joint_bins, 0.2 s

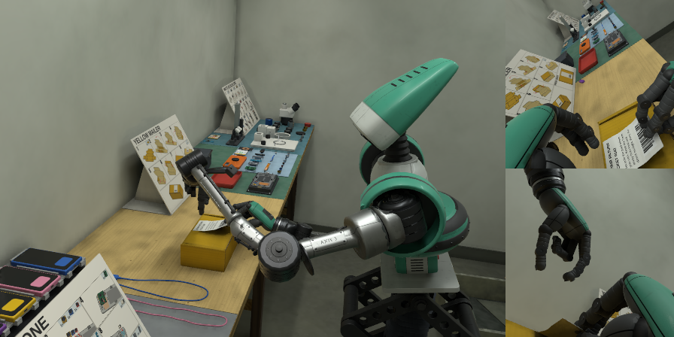R joints 16 12 -48 117 101 53 -97, 530 -8 904, 91 4 -41, 41 -14 90, 0, tips 16 40 125, 24 50 126, 6 53 125, -10 43 56, -22 42 51. L joints 79 27 -43 77 90 -82 -38, 599 50 970, 3 -16 -99, -19 97 -17, 36, tips 15 -21 125, 24 -72 125, 6 -72 125, -10 -41 66, -21 -39 59. Torso joints 179. Base. Camera 216 1262 1540, 18 -92 -33, -98 -21 6

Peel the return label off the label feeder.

131 130 126 130 139 133 121 0 128 128 128 128 128 128 128 128 128 128 128 128 128 128 128 128 128 128 128 128 128 128 95 128 128 128 128 128 128 128 128 128 128 128 128 128 128 128 128 128 128 128
